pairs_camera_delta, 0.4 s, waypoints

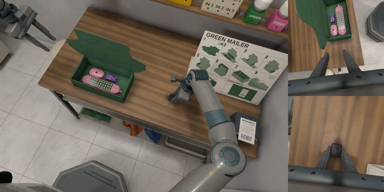R 161 11 1014, -24 33 91, 33 -86 40, 35. L -437 -242 862, 33 35 87, -34 91 -24, 50. Base. Camera 1659, 5 -41 -91

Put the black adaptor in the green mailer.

R: position x=-5 y=-19 z=-45 rotation rx=-0.3 ry=+1.4 rz=+3.2 grip=-11 | L: position x=+0 y=+0 z=+0 | base forward=+0 left=+0 turn_left=+0.0
